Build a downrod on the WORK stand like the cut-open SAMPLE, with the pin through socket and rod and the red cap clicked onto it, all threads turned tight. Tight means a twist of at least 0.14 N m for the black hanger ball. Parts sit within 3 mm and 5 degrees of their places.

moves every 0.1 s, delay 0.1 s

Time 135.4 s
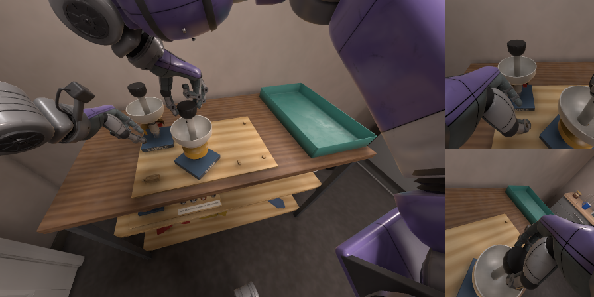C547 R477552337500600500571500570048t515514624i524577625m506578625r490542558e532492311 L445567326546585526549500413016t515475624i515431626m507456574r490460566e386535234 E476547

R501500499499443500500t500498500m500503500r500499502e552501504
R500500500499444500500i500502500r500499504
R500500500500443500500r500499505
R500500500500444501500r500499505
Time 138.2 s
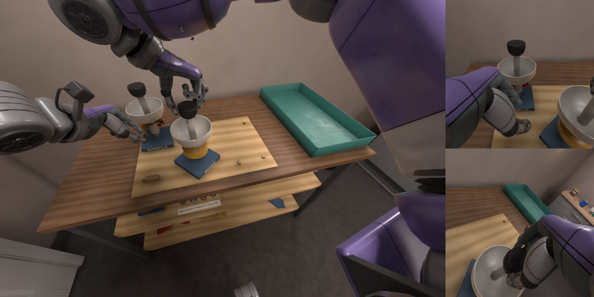C547 R477552337500600500578499563043t515517624i524574625m506576625r490542558e530492311 L445566326546585526549500413016t515475624i515431626m507456574r490460566e386535234 E476547

R500501500t500503500i500499500m500498500r500500499
Rt500498500i500501500m500501500r500500501
Rt500498500i500501500m500501500
R500501500499495500500t500497500i500502500m500502500
R500501500499478500500t500497500i500503500m500503500
R500500500500460500500t500496500i500504500m500504500
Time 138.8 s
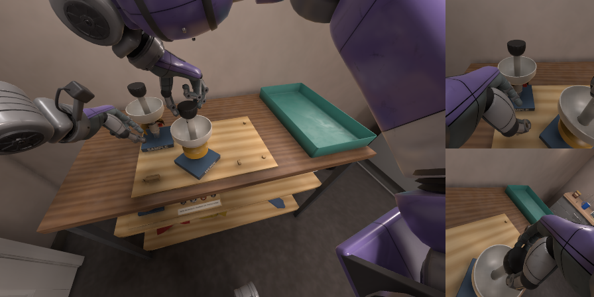C547 R477552337501600500573500568048t515514624i524576625m506578626r490542559e531492311 L445567326546585526549500413016t515475624i515431626m507456574r490460566e386535234 E476547

R500499500500452501500e541496503
R500499500500450501500t500499500i500503500m500502500r500499501
R500500500500451500500r500499503
R500500500500451500500r500499505
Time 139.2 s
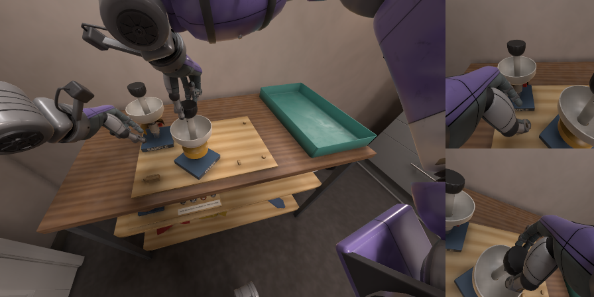C547 R477552337500600500513500599055t515511624i524580625m506581626r490542559e546492313 L445566326546585526549500413016t515475624i515431626m507456574r490460566e386535234 E476547

R500500500499450500500i500501500r500499505e546516502
R501500500499451500500r500499504
R500500500499451501500
R500500501500455501500t500504500i500496500m500496500r500500502e527520500
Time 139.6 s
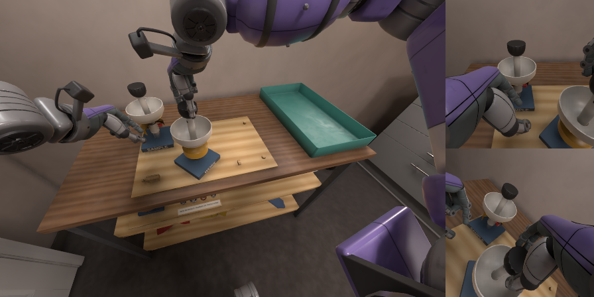C547 R477552336501600500436501577055t515511624i524582625m506582626r490540565e568501314 L445566326546585526549500413016t515475624i515431626m507456574r490460566e386535234 E476547

R500500501500473501500t500509500i500491500m500495500
Rt500510500i500495500m500495500
R500500500499498500500t500504500i500495500m500494500
Rt500501500i500499500m500499500
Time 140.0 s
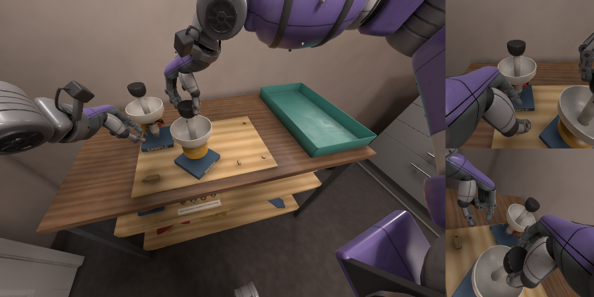C547 R477552336500600500419500559045t515517625i524577625m506578626r490540566e571503314 L445566326546585526549500413016t515475624i515431626m507456574r490460566e386535234 E476547

R500501501500500500500t502521496i499488498m500489497r500500498
R500501500t504541486i498480495m499481493r500500497
Rt506551477i497474492m499475490
R500500500r500500497
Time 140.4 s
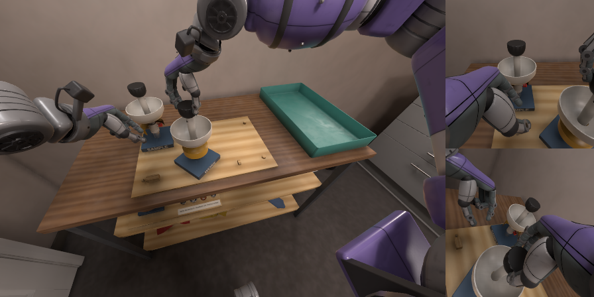C547 R477552337500600500419500559042t515519624i525575625m506576625r490541564e571504314 L445566326546585526549500413016t515475624i515431626m507456574r490460566e386535234 E476547

Rt506549477i496472491m499473489r500500497
Rt505546480i497473492m499474490
R500500500500504500500t504539486i497478495m500479493r500501497
R500500500500516500500t502532490i498482496m501483495
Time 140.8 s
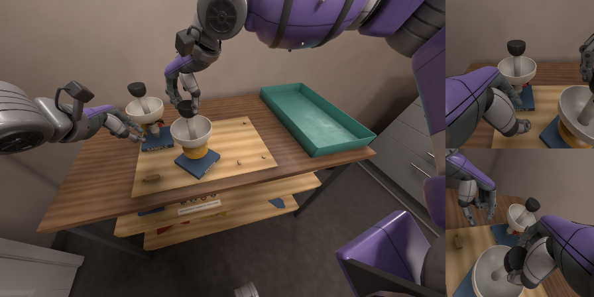C547 R477552337500600500419500559041t515519624i524575625m505576625r490541561e571504314 L445566326546585526549500413016t515475624i515431626m507456574r490460566e386535234 E476547

R500500500500525500500t502525493i498486497m501486496r500501497
R500500500500519500500t501519496i498488498m501489497r500501497
R500500500t501516497i499490498m501491498
Rt501518497m500490498r500501498
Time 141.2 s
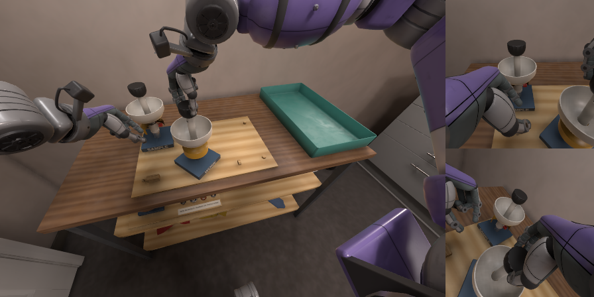C547 R477552337500600500437500578042t515518624i524575625m506576625r490542557e569501314 L445566326546585526549500413016t515475624i515431626m507456574r490460566e386535234 E476547

Rt502525495i498487498m500488497
Rt503535490i497483496m499483495
Rt504541486i497480495m499480493
Rt504540486
R500501500t504539487m500481494
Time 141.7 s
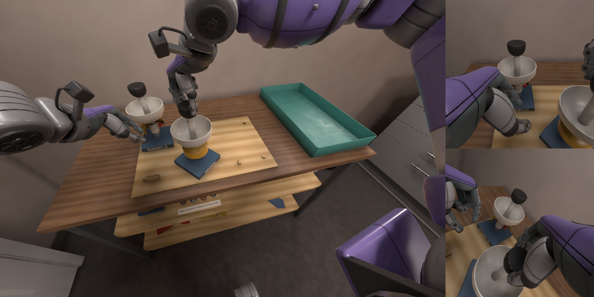C547 R477552337500600500437500578042t514518624i524574625m506575625r490543556e568501314 L445566326546585526549500413016t515475624i515431626m507456574r490460566e386535234 E476547

Rt504537488
Rt504535489i498482495m500483494
Rt503531491i498483496m500484495
Rt503527493i498486497m500486496
R500501500500508500500t503525494m501488497
R500501500500519500500t502524494i498487497e487489499
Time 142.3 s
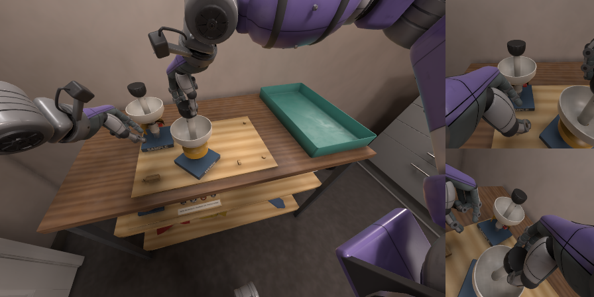C547 R477552337500600500438500578042t514518624i524574625m506575625r490543556e568501314 L445566326546585526549500413016t515475624i515431626m507456574r490460566e386535234 E476547

R500501500500519500500
R500501500501510500500t503525494
Rt505530493i498486497m499486496
Rt506534490i498484496m499484495
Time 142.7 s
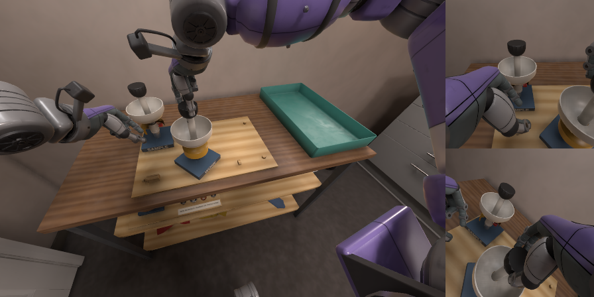C547 R477552337500600500455499589042t513517624i524574625m507576625r490543556e564498313 L445567326546585526549500413016t515475624i515431626m507456574r490460566e386535234 E476547

Rt506535490i497483496m499483495
R500501500499512499500
R500501500499531499500t507534490
R500501500500532500500
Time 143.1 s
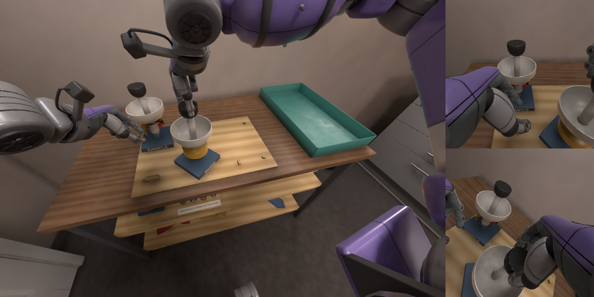C547 R477552337500600500474500596042t512518624i524573625m506575625r490543556e559495314 L445567326546585526549500413016t515475624i515431626m507456574r490460566e385535234 E476547

R500501499500517500500
Rt508532491i498484496m500484495
hold
Rt509531492i498485497m500485496
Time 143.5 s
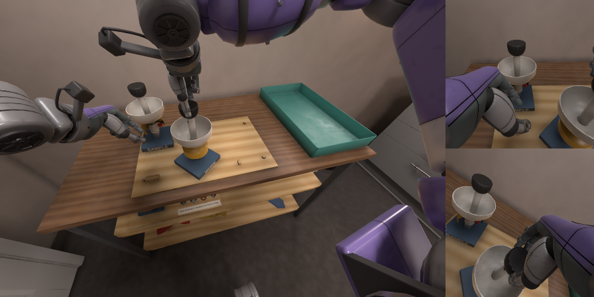C547 R477552336500600500488500599042t512518624i524573625m506575625r490543556e555494313 L445567326546585526549500413016t515475624i515431626m507456574r490460566e386535234 E476547

R499501500500508500500
R500501500500519500500t509530492e481493498
R500501500500519499500
R500501500500511499500
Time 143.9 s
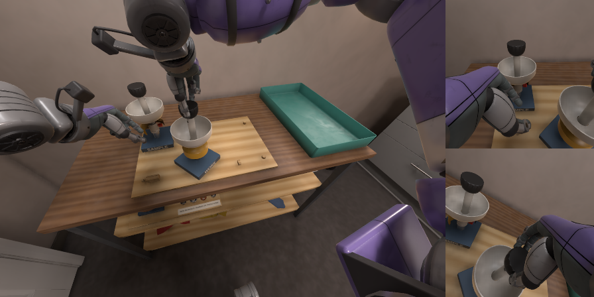C547 R477552337500600500503500600042t510518624i525573625m507576626r490543556e552493313 L445567326546585526549500413016t515475624i515431626m507456574r490460566e386535234 E476547

Rt513528493i496487497m499485495
R501501500499502500500t514527494m499486496
Rt514526494i497489497
hold
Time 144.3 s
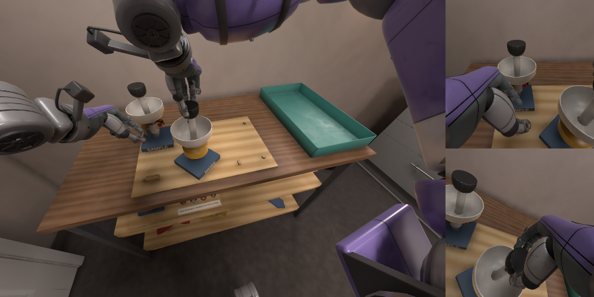C547 R477552337500600500508500600041t511518624i524572625m507576625r490543556e550492313 L445567326546585526549500413016t515475624i515431626m507456574r490460566e386535234 E476547

R500501500500500500500
R499501501500496500500t512529493i497488498m499485496
R498501501499494500500t512531491i497487497m499484495
R498501501499493500500t512532491i497486497
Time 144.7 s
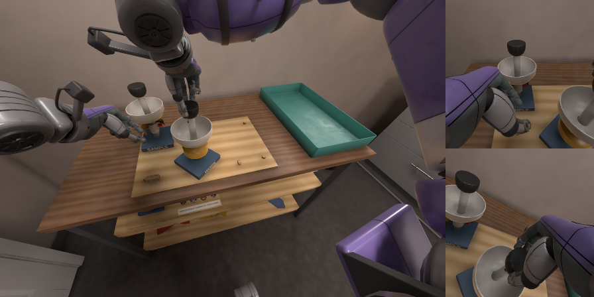C547 R476552337501600500503500600041t514518624i524573625m506576625r490543556e550492313 L445567326546585526549500413016t515475624i515431626m507456574r490460566e386535234 E476547

R498501501500495500500
R499500500500498501500t509531491
hold
hold
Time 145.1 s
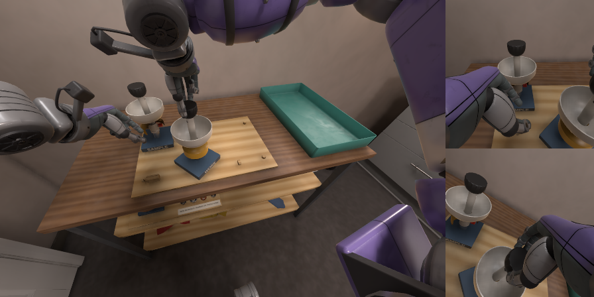C547 R476552337500600500496500600041t516518624i524573625m506576625r490543556e552493313 L445567326546585526549500413016t515475624i515431626m507456574r490460566e386535234 E476547

R499500500500499500500
R500501500500491500500
R500501500500484500500t505524495i498488498m500488497
R500500501500488500500t500508499i499496499m500496499
